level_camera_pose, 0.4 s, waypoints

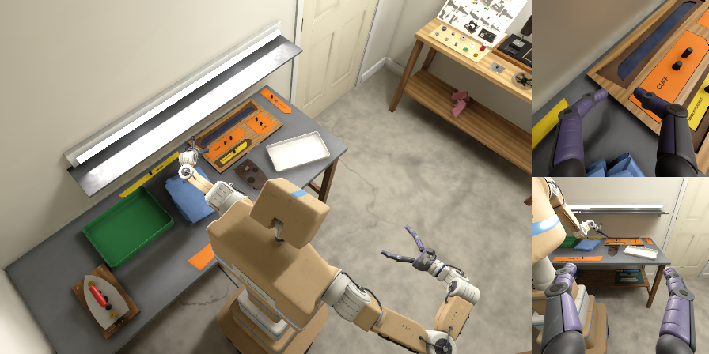R 485 1352 534, -68 17 71, 73 4 68, 126, tips 0 -74 146, 0 74 147. L -354 1617 1146, 4 68 73, 100 1 -6, 38, tips 0 28 145, 0 -27 146. Base. Camera 1684, 0 86 52, 100 0 0
R621838383432517571573504568126t500500500i500500500 L411904537504568573600501494038t500500500i500500500 B500500500

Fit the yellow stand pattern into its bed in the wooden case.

R621838384 L388902530467565569590501543038
